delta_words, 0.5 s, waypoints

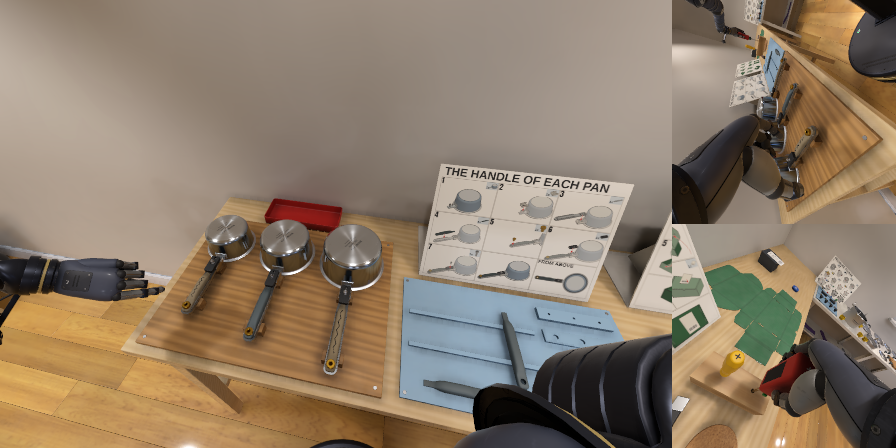R 925 432 87, -1 100 1, 98 2 -20, 36, tips 14 27 124, 22 77 125, 4 78 125, -12 74 121, -27 87 110. L -420 523 321, 17 82 55, -98 7 21, 51, tips 15 -2 125, 15 -92 125, 6 -44 74, -10 -40 66, -22 -39 60. Base. Head -23 46. Camera 1434, 0 72 70, 100 0 0

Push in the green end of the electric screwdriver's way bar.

R left 1 down 41 tipaway 0 close 16t503533487i499480496m500490498r501494499l500501500 L right 0 tipaway 0 open 1t500501499i500500500m500500500r500500500l501500500 B500500500 E500500
